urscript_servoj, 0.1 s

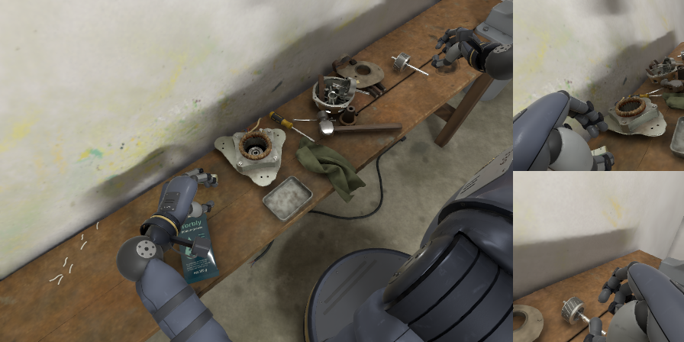R joints 47 96 -91 137 -10 -71 152, 407 -443 139, 58 3 -82, 43 -86 28, 11, tips 18 29 106, 18 65 108, 6 43 74, -10 40 66, -21 39 60. L joints 3 38 7 99 98 -69 -43, 482 264 126, 8 -57 -82, -66 58 -47, 27, tips 15 -26 125, 24 -67 126, 6 -67 126, -10 -41 66, -21 -39 60. Torso joints 625. Base. Camera 137 405 783, 41 -33 -85, -66 -75 -3
servoj([0.8131, 1.6672, -1.5844, 2.3839, -0.1660, -1.2441, 2.6534]) # right
rq_move(227) # right
set_thumb([0.018, 0.029, 0.106]) # right
set_index([0.018, 0.065, 0.108]) # right
set_middle([0.006, 0.043, 0.074]) # right
set_ring([-0.010, 0.040, 0.066]) # right
set_little([-0.021, 0.039, 0.060]) # right
servoj([0.0549, 0.6644, 0.1269, 1.7274, 1.7070, -1.2075, -0.7502]) # left
rq_move(184) # left
set_thumb([0.015, -0.026, 0.125]) # left
set_index([0.024, -0.067, 0.126]) # left
set_middle([0.006, -0.067, 0.126]) # left
set_ring([-0.010, -0.041, 0.066]) # left
set_little([-0.021, -0.039, 0.060]) # left
set_torso([0.625])
set_base([0.000, 0.000, 0.0000])

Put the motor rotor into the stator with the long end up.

servoj([0.8056, 1.6244, -1.5907, 2.3429, -0.0789, -1.3348, 2.7216]) # right
set_thumb([0.018, 0.028, 0.107]) # right
set_middle([0.006, 0.043, 0.075]) # right
rq_move(185) # left
set_little([-0.021, -0.039, 0.059]) # left
set_base([0.000, 0.000, 0.0003])
